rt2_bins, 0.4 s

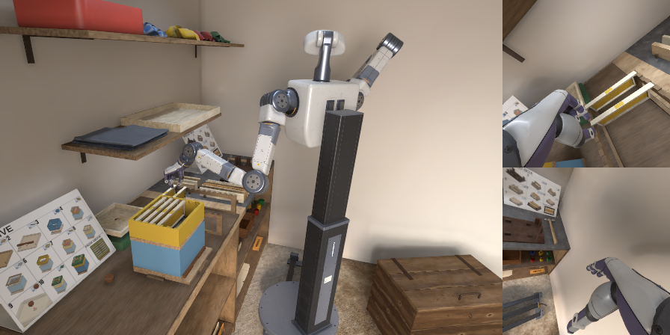R 412 -469 462, 0 0 -100, 100 0 0, 96, tips 15 -12 123, 21 106 124, 4 106 125, -13 107 122, -28 104 102. L 321 587 211, 0 0 -100, -71 -70 0, 7, tips 15 -31 125, 16 -63 126, 7 -44 74, -10 -40 66, -21 -39 59. Base. Camera -990 971 835, 80 -49 -36, -50 -86 5

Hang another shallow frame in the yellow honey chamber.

0 128 128 128 128 128 128 0 128 128 128 128 128 128 128 128 128 128 128 128 128 128 128 178 111 95 128 128 128 236 128 128 128 128 128 128 128 128 128 128 128 128 128 128 128 128 128 128
